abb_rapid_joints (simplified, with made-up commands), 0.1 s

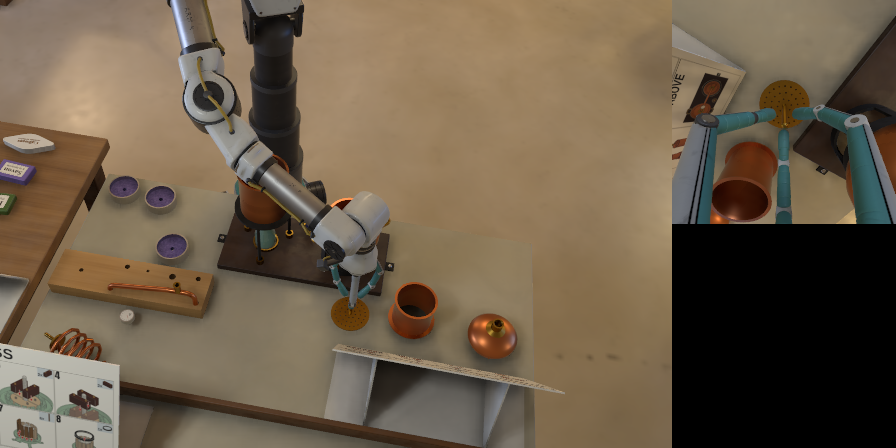R joints 61 6 -80 41 -115 73 61, 610 18 79, 0 0 -100, -91 41 0, 25, tips 0 -19 200, 17 10 200, -17 9 200. Torso joints 485. Base. Camera 1334 -332 1365, -57 23 -79, 31 95 6
MoveAbsJ [60.6,5.8,-79.5,41.3,-115.4,72.8,60.9], v10, fine, tool0;
g_MoveTo 25.3;
Set_thumb [0.0,-18.9,199.6];
Set_index [16.6,9.6,199.7];
Set_middle [-16.6,9.2,199.6];
Set_torso [485.5];
Set_base [0.0,0.0,0.0];

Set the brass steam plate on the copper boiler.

MoveAbsJ [60.1,5.5,-79.6,40.3,-115.6,71.8,60.5], v60, fine, tool0;
g_MoveTo 25.8;
Set_thumb [0.0,-19.1,199.7];
Set_index [16.8,9.5,199.9];
Set_middle [-17.0,9.3,199.7];
